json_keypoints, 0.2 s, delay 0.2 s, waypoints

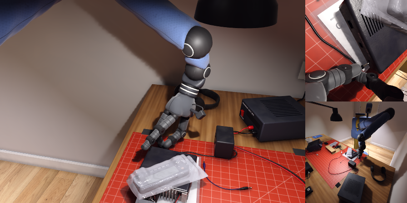R 386 -726 30, -36 28 -89, -69 56 46, 37, tips 0 -1 170, 15 110 168, -15 7 173. Camera -261 -826 571, 84 19 -50, 22 -98 0
{"arm": {"points": [429.4, -760.0, 136.5, 406.0, -742.0, 16.7, 366.7, -709.9, 42.8], "thumb": [0.0, -1.4, 169.8], "index": [15.2, 109.8, 168.4], "middle": [-15.2, 6.6, 173.0]}}

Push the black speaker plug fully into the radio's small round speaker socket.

{"arm": {"points": [426.3, -759.2, 130.8, 398.1, -737.0, 14.3, 368.8, -713.1, 33.7], "thumb": [0.0, 7.7, 164.0], "index": [15.2, 109.0, 168.1], "middle": [-15.2, -11.1, 163.2]}}
